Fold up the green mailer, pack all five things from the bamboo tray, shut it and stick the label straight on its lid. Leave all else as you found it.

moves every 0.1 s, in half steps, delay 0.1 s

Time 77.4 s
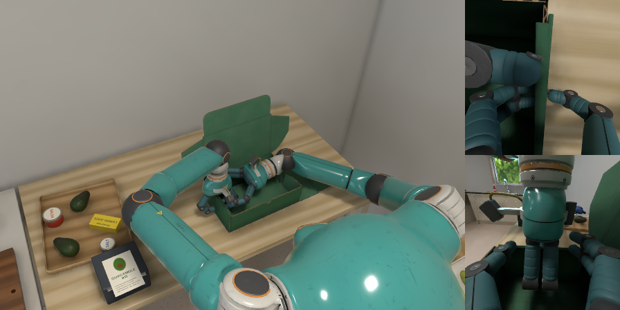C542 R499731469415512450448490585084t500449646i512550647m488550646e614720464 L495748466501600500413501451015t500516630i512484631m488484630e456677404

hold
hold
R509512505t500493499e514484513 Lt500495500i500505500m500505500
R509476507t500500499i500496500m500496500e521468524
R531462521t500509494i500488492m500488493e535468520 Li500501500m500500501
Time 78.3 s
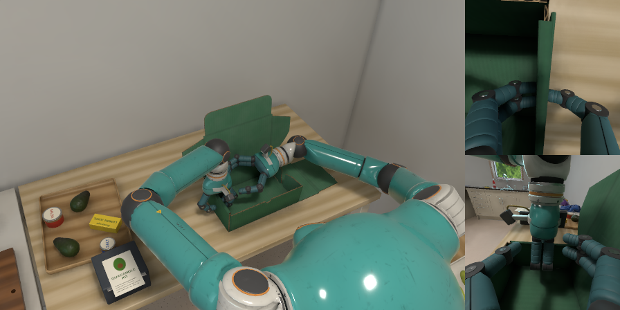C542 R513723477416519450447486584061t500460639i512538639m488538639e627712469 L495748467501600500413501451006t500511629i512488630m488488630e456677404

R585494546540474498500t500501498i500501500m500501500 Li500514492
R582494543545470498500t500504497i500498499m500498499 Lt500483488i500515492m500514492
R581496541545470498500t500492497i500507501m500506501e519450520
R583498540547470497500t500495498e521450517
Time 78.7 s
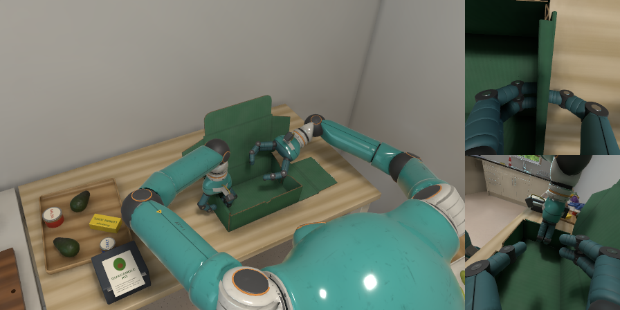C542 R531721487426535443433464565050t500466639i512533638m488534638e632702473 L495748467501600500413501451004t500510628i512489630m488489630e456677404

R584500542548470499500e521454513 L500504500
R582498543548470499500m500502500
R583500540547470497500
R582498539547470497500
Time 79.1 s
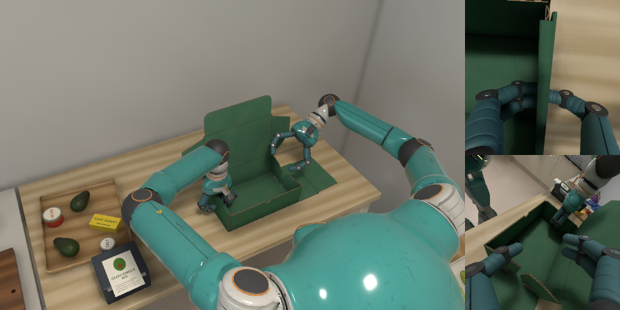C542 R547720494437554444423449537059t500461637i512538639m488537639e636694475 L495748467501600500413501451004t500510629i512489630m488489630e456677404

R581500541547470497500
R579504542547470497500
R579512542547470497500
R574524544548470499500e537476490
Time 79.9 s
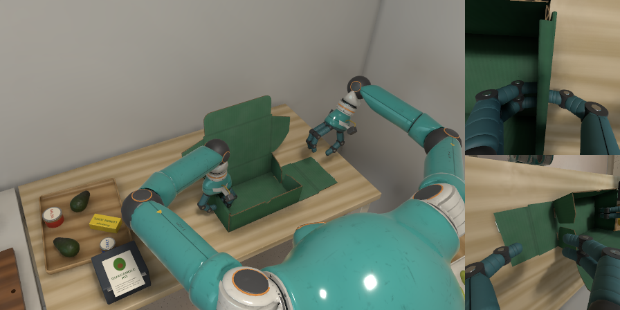C542 R579728514458586471421450465060t500461637i512538639m488538639e650684472 L495748467501600500413501451004t500510628i512489630m488489630e456677404

R517588519508496499500
R508574509
R502552504
R500528500
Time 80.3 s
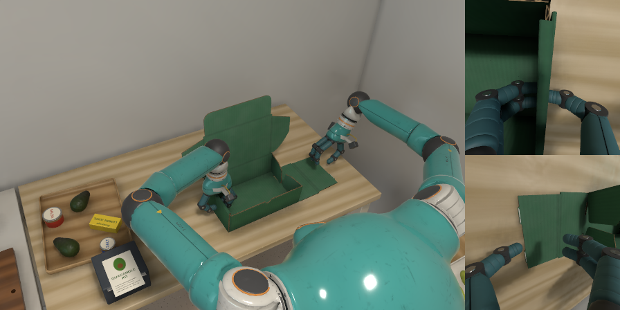C542 R584744519461589477423454455060t500461637i512538639m488538639e649691471 L495748467501600500413501451004t500510628i512489630m488489630e456677404

R500510500
hold
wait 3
R499502498
hold
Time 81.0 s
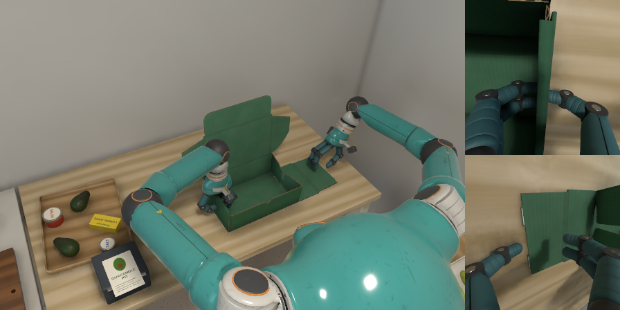C542 R584748519461589477423455455060t500461637i512538639m488538639e649692471 L495748467501600500413501451004t500510628i512489630m488489630e456677404

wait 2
R500502500
R500504500
R499508498
R499508498
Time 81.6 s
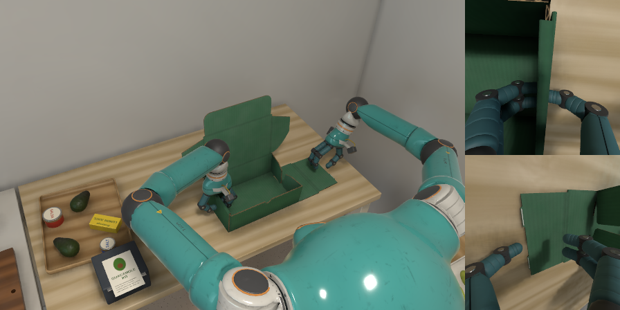C542 R584748519461589477423455455060t500461637i512538639m488538639e649693471 L495748467501600500413501451004t500510628i512489630m488489630e456677404

R494510496
R485510491t500499501
R478508485
R474506485t500497502
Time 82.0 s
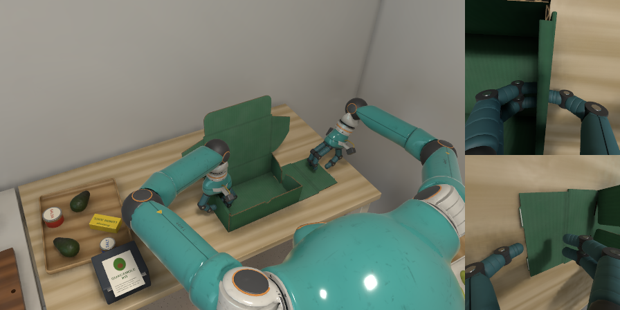C542 R583749518461589478423455455058t500463636i512538639m488538639e649693471 L495748467501600500413501451004t500510628i512489630m488489630e456677404

R479508487
R484508489t500498502
hold
R491512493
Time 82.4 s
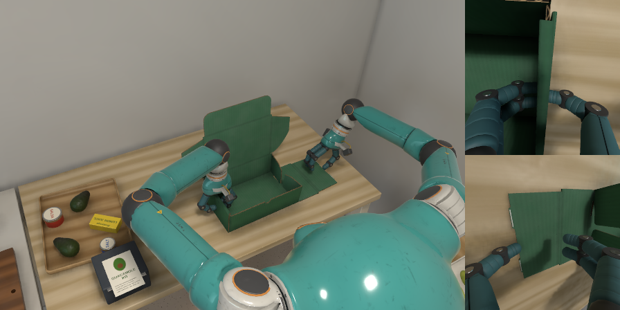C542 R580748517462590479422456455062t500459637i512538639m488538639e648693471 L495748467501600500413501450004t500510628i512489630m488489630e456677404

R491512493497498503500t500502502
R488508492
R482502488494500507500t500503502
R480498489
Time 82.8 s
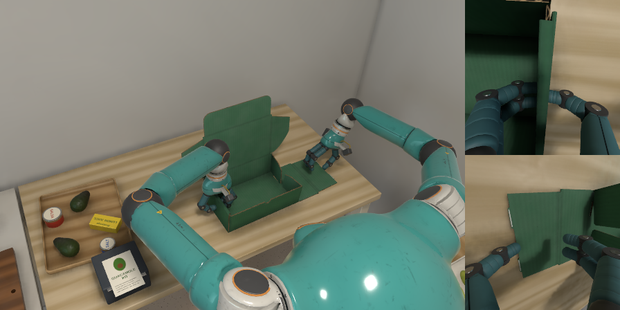C542 R580748516462590479422456455064t500457638i512538639m488538639e648693471 L495748467501600500413501450004t500510628i512489630m488489630e456677404

R483498490t500505501 Lt500484489i500515491
R485494491496500506500t500508500
R488486492494500507500t500510499
R489476494493500509500t500512498
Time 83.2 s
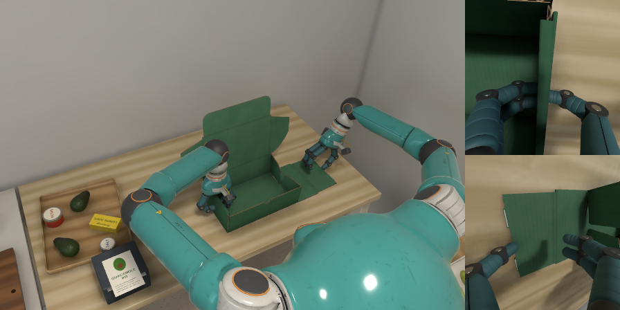C542 R578746515460589477422454456068t500453640i512538639m488538639e648693471 L494748467500600500413500450004t500511628i512490630m488489630e456677404

R487466495493498514500t500514497
R481464491492498517500t500515497
R476464489490500517500t500516497
R471466484489500516500t500517497
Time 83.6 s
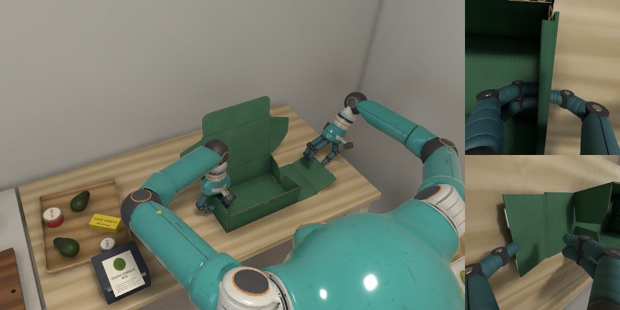C542 R577738515453584474426446459066t500455638i512538639m488538639e649691471 L494748466500600500413500450004t500511629i512490630m488490629e456677404

R465470480491498515500t500517496
R459478476492498512500t500517497
R457490475t500514498
R463498479t500505501
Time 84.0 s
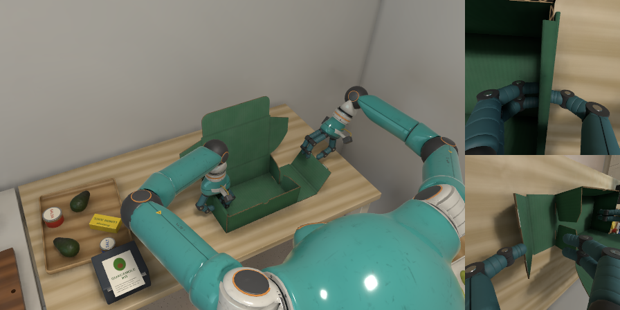C542 R571731511449581471430441460047t500474633i512538639m488538639e648691472 L493748466500600500413500450004t500511628i512490630m488490629e456677404

R471500484t500497503
R481502491t500492505
R491504495t500490504
Rt500488505
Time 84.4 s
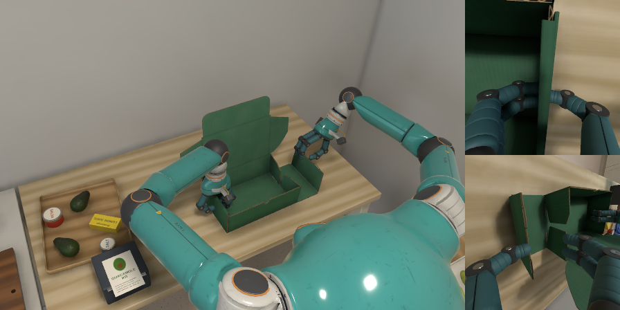C542 R567730509448580470430440461047t500474634i512538639m488538639e647692472 L494748467500600500413500450004t500511629i512490630m488490629e456677404

Rt500487504
Rt500486504
Rt500485504
R515500504t500476511i500506507m500506507
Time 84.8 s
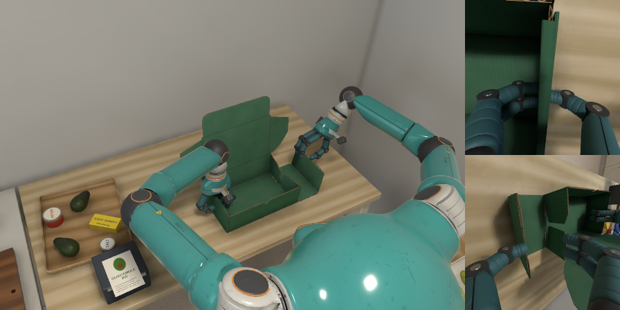C542 R567730509448580470430440460052t500469634i512538639m488538639e647691472 L494748467500600500413500450004t500511629i512490630m488490629e456677404

R536486513t500469510i500512508m500512508
R557492521t500471507m500511506e522482495
R568514532
R566534537t500503501
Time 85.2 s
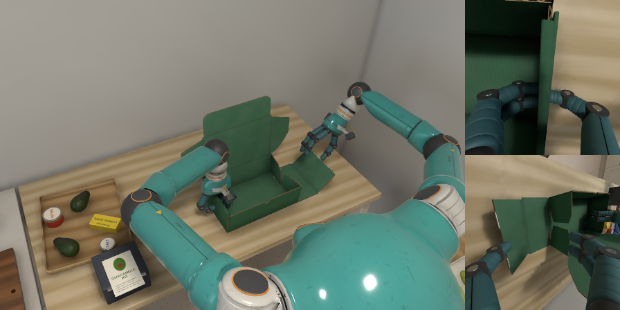C542 R576728513448580470430440461094t500439645i512550646m488550646e650689471 L494748467501600500413501450004t500511629i512490630m488490629e456677404

R552558530t500510501
R529568516t500510501
R506566504t500506500
R479546487
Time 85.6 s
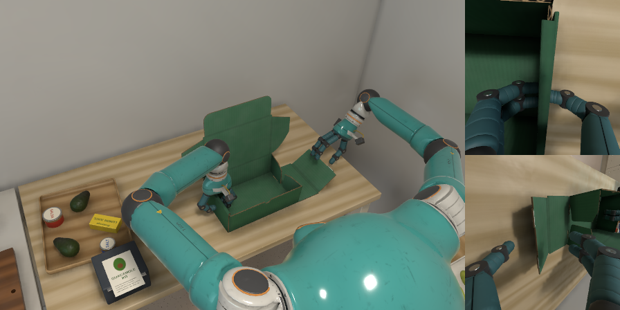C542 R585741518448579469431439461086t500447646i512550647m488550646e650693470 L495748467501600500413501451004t500511629i512490630m488490629e456677404

R454518474
R434502463504500494500
R425500456509500485500e488496507
R434494463513500479500e484484513
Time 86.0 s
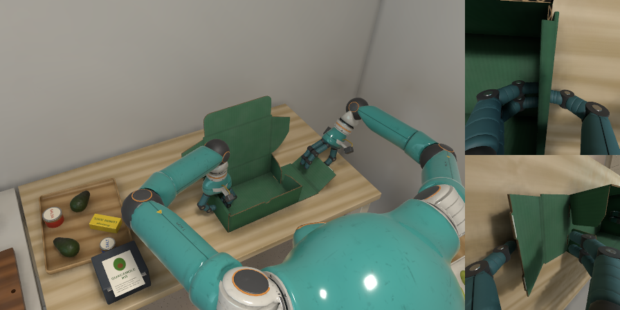C542 R574743512450582471429442460085t500449645i512550647m488550646e649695470 L495748467501600500413501451004t500511629i512490630m488490629e456677404

R455488476515500474500
R472482486515500474500
R480476489515500474500
R483476490514500477500
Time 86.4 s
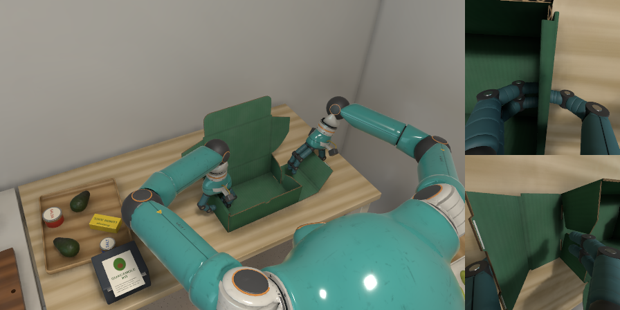C542 R566741507466592481420461454085t500448645i512550647m488550646e645691473 L495748467501600500413501451004t500511629i512490630m488490629e456677404

R480476489513500479500
R477472486510500483500
R471464482507500486500
R463456479
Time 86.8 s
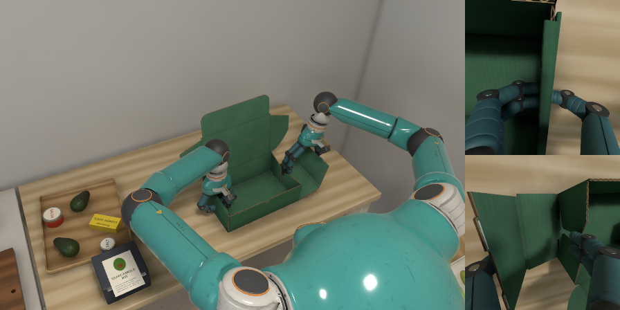C542 R562735505480597489415477452087t500447645i512550647m488550646e639687476 L495748467501600500413501450004t500511629i512490630m488490629e456677404

R454450474498498501500
R446454471494498507500t500503501
R440462467495500509500t500504501
R443474468496500506500
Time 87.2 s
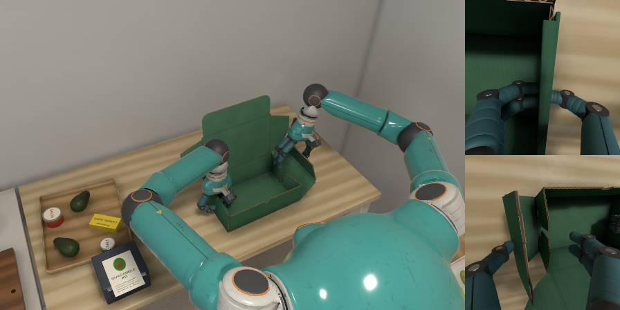C542 R552725499479597488416476452087t500446645i512550647m488550646e632684479 L495748467501600500413501451004t500511629i512490630m488490629e456677404

R451484471496500506500t500504500
R480478489
R515462509t500503500
R542444526498500505500
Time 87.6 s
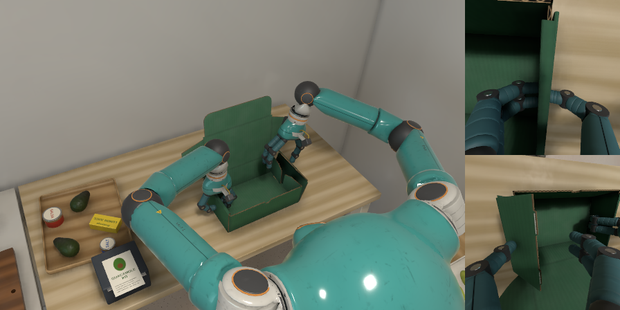C542 R545720495476596486417473452084t500449646i512550647m488550646e626684480 L495748467501600500413501451004t500511629i512490630m488490629e456677404

R556436535493500509500
R570444542489500516500
R579460547487500521500i500498500m500498500
R586486548486500523500t500508496i500490495m500489495e571496478
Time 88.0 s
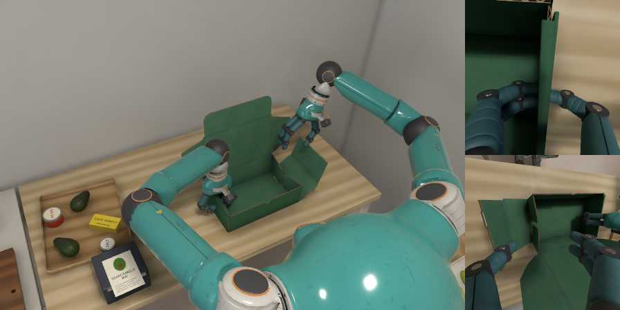C542 R559706504466592480420460454082t500451646i512550647m488550646e638678478 L495748467501600500413501451004t500511629i512490630m488490629e456677404

R587510550485500526500t500510492i500488492m500488492
R584534549485500526500t500506499i500496501m500495501
R578552545486500523500t500501499i500499499m500499499
R569566540489500520500t500504498i500497499m500497499
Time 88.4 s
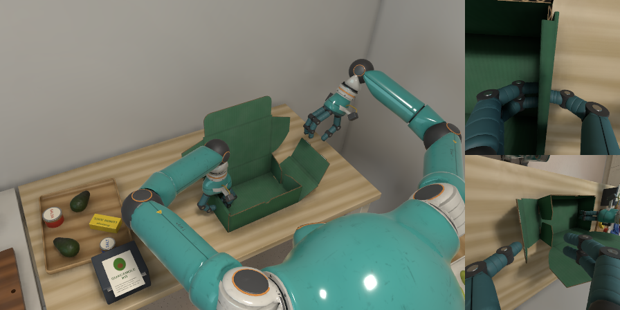C542 R575710512451583472428443459065t500459642i512541643m488541643e648680474 L495748467501600500413501451004t500511629i512490630m488490629e456677404

R560576533490500517500t500515496i500487496m500487496
R537586521t500525492i500481495m500481495
R509594505t500495501i500503499m500503499
R475572487500500500500t500491501i500506500m500506500
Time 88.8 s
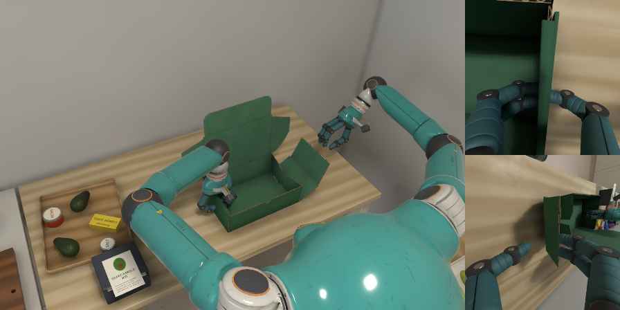C542 R585727518443575467435434463033t500476637i512527639m488527639e651688471 L495748467501600500413501451004t500511629i512490630m488490629e456677404

R449534472t500497500i500501499m500501499e498518494
R437498464t500494498i500505499m500505499
R433478461499500503500t500501500i500499499m500499499
R433472461497500503500t500492501i500506500m500506500
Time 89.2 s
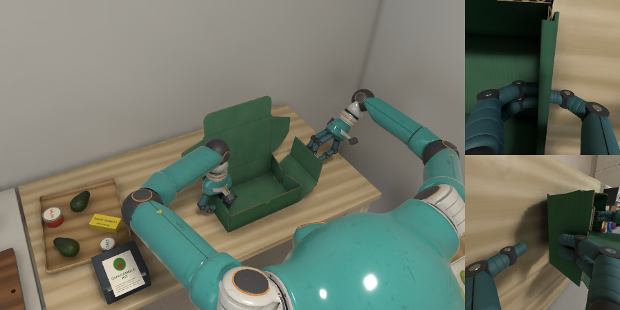C542 R573731511442575467435433463052t500465638i512534639m488534639e650693470 L495748467501600500413501451004t500511629i512490630m488490629e456677404

R431474462497500503500t500496500
R432482464t500496499
R434494463
R439506465
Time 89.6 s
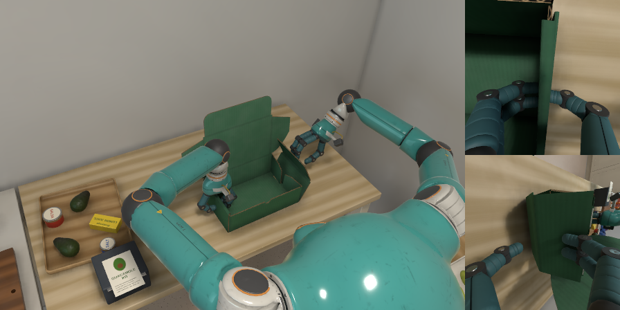C542 R560728504441573466436432464059t500461638i512537639m488537638e647694471 L495748467501600500413501451004t500511629i512490630m488490629e456677404

R445514469
R454520474
R465524480501500497500i500501500m500502500
R477524486507500491500e485496506
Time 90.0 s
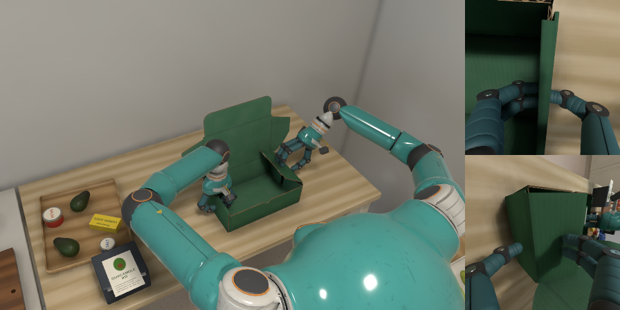C542 R549731498441573466436432464060t500461638i512538639m488538638e642698472 L495748467501600500413501451004t500511629i512490630m488490629e456677404

R481520491512500482500
R483518492515500474500
R485520491517500469500m500499500
R489516494514500477500
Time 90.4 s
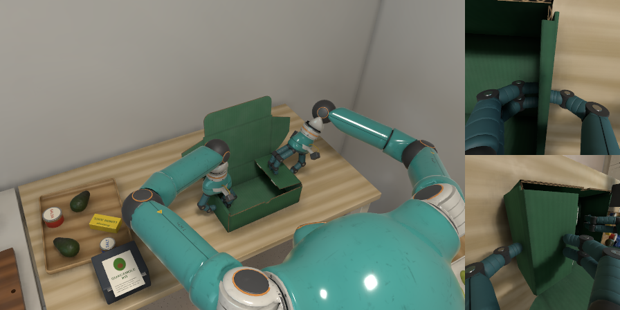C542 R546735496453584473427446458061t500460637i512539638m488539638e638696474 L495748467501600500413501451004t500511629i512490630m488490629e456677404

R495510498506500489500
hold
Ri500499500
Rt500502500
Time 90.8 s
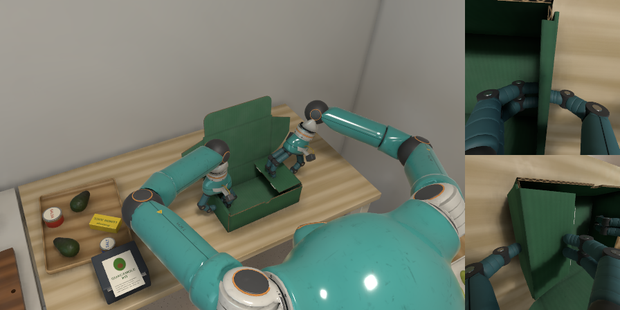C542 R545737496460589477423454456062t500460637i512539639m488539638e634694475 L495748467501600500413501451004t500511629i512490630m488490629e456677404

L500500500
Rm500499501
Rt500502501
hold
R499502498500500500500i500497497 Lt500485491i500513492m500511494
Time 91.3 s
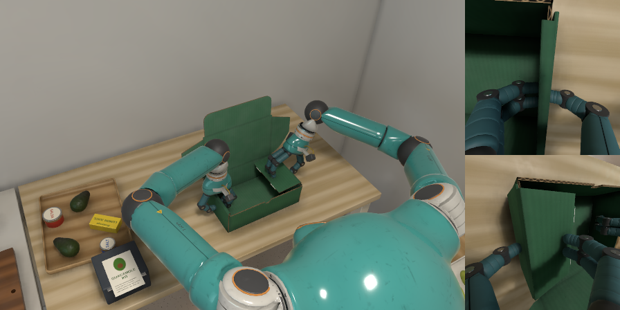C542 R545737496460589477423454456061t500460638i512538639m488539639e634694476 L495748467501600500413501451004t500511629i512490630m488490630e456677404

R497508497505500491500t500501500i500495493 Lt500494497i500506497m500505498
R494514496509500481500 Lt500501500i500499500m500499500
R494518496512500477500i500496495 Lt500502500i500498500m500498500
R497518497513500479500i500495498 Lt500503500i500497500m500497500
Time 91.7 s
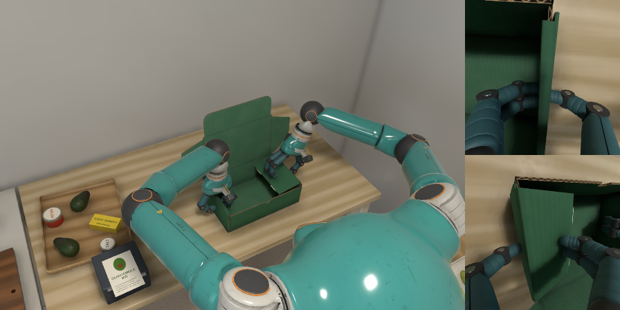C542 R545739495470594483418465454058t500460638i512532632m488538639e630692477 L495748467501600500413501451007t500513629i512489630m488489630e456677404

R498518496511500480500 L501482502t500504500i500496500m500496500
R499516498509500481500i500495500 L501454502t500510500i500489500m500489500
R500514500508500483500t500505498i500498499m500498499 L499428503498496496500t500518500i500482500m500482500
R501514502508500488500t500507497m500497499 L499418503497490488500t500519506i500476510m500476511
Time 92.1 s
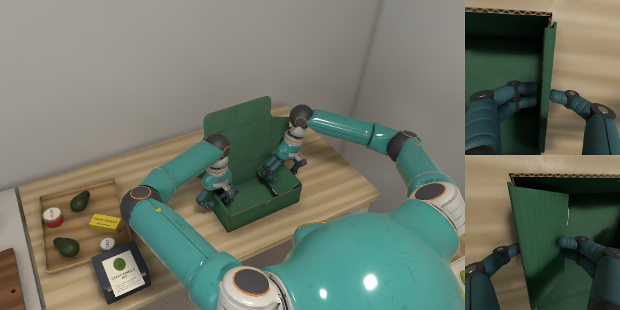C542 R545741495482598489415479452055t500461637i512528631m488538639e626691478 L495742467501600500413501450021t500520629i512482630m488482630e456675404

R503512501506500489500i500499500m500496498 L503422507494480476500t500520514i500474516m500474516
R502512499505500491500t500504498 L509436511491472465500t500521515i500482513
R503512501505500491500i500498500 L521450517491466458500i500490506m500490506
R503510503505500491500i500497500m500499499 L533462521490464456500i500495502m500495502
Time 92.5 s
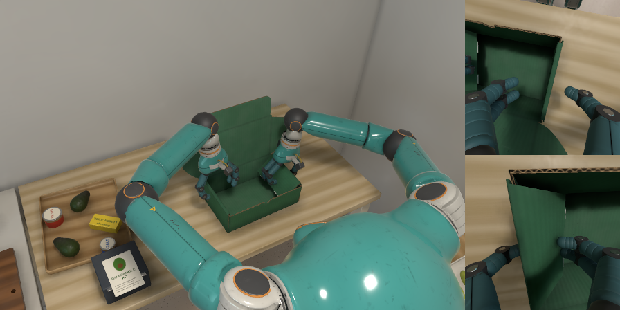C542 R546744496490599494414488451047t500466634i512527630m488534637e623691478 L498725470525597497427517434079t500549645i512453646m488453646e454671403

R503510503504500494500t500501499m500499498 L543476525490466456500e505518502
R503510503502500495500t500501499m500499498 L549488527490466456500
R505508502502500495500t500502498i500498500m500499498 L552496530492466456500i500499500m500499500
R505506502t500502497m500499498 L551502528492464456500
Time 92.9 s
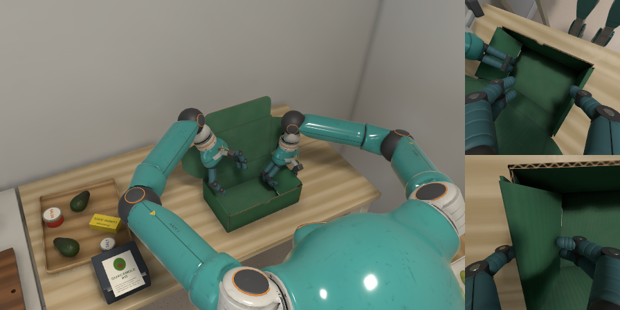C542 R546746496494600496413493451045t500467633i512525630m488533635e622691479 L507721474551586500450530418085t500551646i512450647m488450647e455674403

R506506504503500497500t500502498 L553502527490464456500
R506506504502500495500i500498500 L553502527490464456500
R506506504502500495500t500501499m500499499 L554506529492466456500
R506508504503500497500t500503498i500496500m500497496 L554508529493466457500e505556487
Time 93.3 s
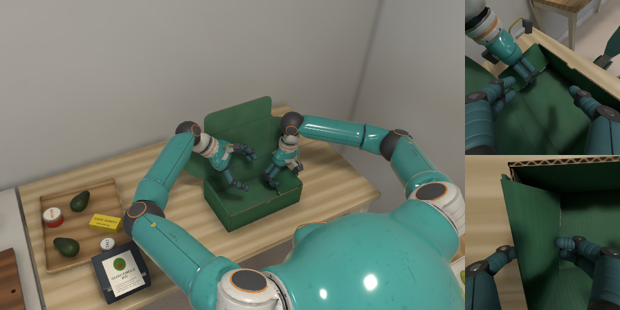C542 R548747497497600498413496451041t500469630i512524629m488531633e621691479 L521721482577562513489534407085t500551646i512450647m488450646e457688402

R505506502 L548508525492468462500e505548487
L527504512495482478500
Rt500503499i500496500m500498499
hold
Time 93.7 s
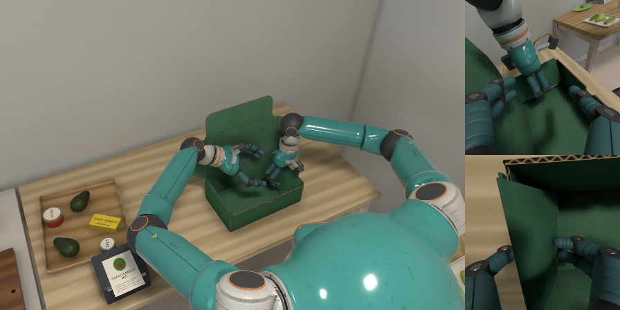C542 R549747497498600499413497451037t500471629i512522630m488528630e622691479 L527721485584549523508530405085t500551646i512450647m488450646e458694400

R500502500t500504499i500495499m500498500
R500500500t500504499i500495499m500497500 L503500501499500498500
R503502503501500497500t500505499i500494499m500497500 L517502508497490488500
R508504508503500497500t500505498i500494498m500496499 L533508516495478474500
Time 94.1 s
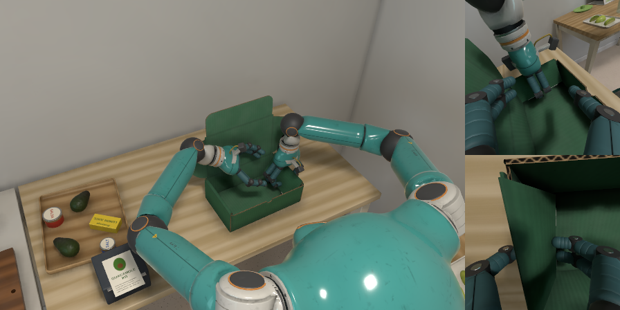C542 R549747497498600499413498451033t500473629i512521630m488526630e622691479 L528721485585548523509530405085t500551646i512450647m488450646e458694400

R508506509503502497500t500506498i500493497m500496499 L544514520494472466500
R508504508t500506499i500492497 L546512521493470464500
R506502504i500491497m500497499 L552512525493470464500
Rt500505499i500490496m500497499 L557518530494472466500
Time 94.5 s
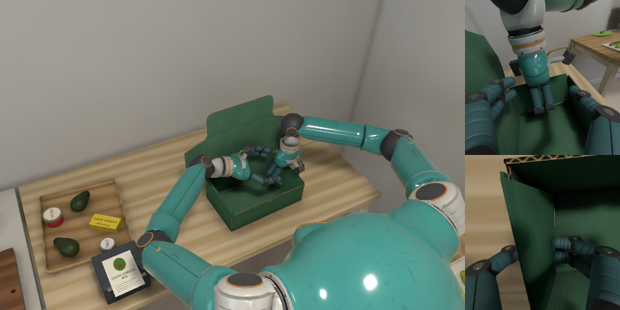C542 R550748499500600500413500452027t500477628i512520630m488522629e622691479 L537723490588528539535520408085t500551646i512450647m488450646e461705397

Rt500506499i500489496m500497500 L555518533496482476500
Rt500506498i500488495m500497499 L550514531498492490500e543514523
Rt500507498i500487495m500497500 L535508520
Rt500508498i500487494m500496499
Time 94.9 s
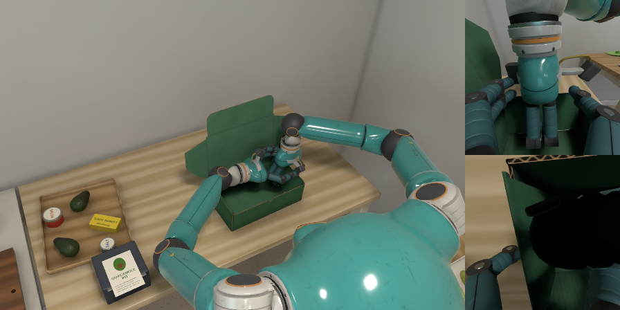C542 R550748499500600500413500452023t500478628i512519631m488519628e622691479 L548726497586517548547511412085t500551646i512450647m488450646e470714399

R500502500t500508498i500486494m500496499
Rt500509497m500496498
Rt500510497i500486493m500495499
hold
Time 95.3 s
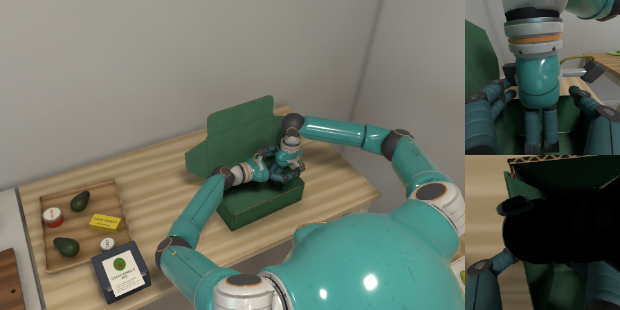C542 R551748499500600500412500452020t500479628i512517631m488517628e622690479 L549726497586517548547512412085t500551646i512450647m488450646e472714400

Rt500511496i500485492m500495498 L500502500
L499502498
Rt500511495i500484491m500494497
hold
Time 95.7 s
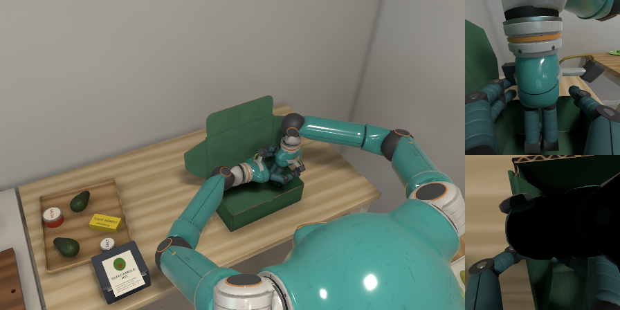C542 R551748499500600500413500452017t500482628i512515631m488516628e622691479 L549726497586517548547512412085t500551646i512450647m488450646e471714400

Rt500512496i500483490m500493497
hold
Rt500512496i500483490m500492497
Rt500512495i500482489m500492496
